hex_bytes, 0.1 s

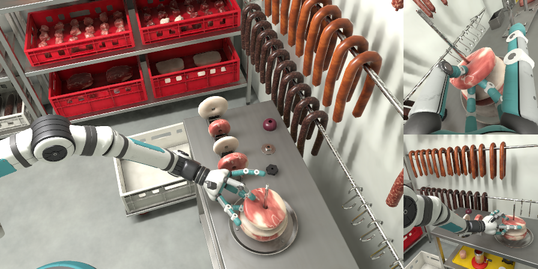R 83 1052 607, 87 22 -43, -20 97 10, 26, tips 0 -22 146, 100 -32 140, 11 17 145, -10 17 146, -89 -29 145. Base. Camera 1163, -5 77 64, 100 6 0

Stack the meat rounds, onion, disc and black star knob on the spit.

7FF82A798800800800D398007E380080080080081481B7F87EB81C7F9800800800800800800
